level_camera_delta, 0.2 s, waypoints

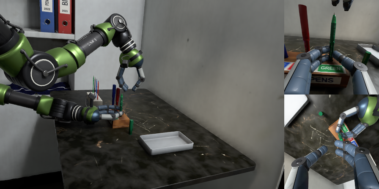R -27 235 872, 2 99 11, -99 0 15, 16, tips 0 -18 145, 12 15 147, -12 16 146. L -62 348 876, 92 0 39, 39 1 -92, 3, tips 0 9 144, 12 -11 147, -12 -11 146. Base. Camera 1161, 3 29 96, 100 -9 0

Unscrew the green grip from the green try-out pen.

R473501514489507502499t500500500i500499500m500498499 L499506501498500500497t500478487i500521490m500519491 B500500500
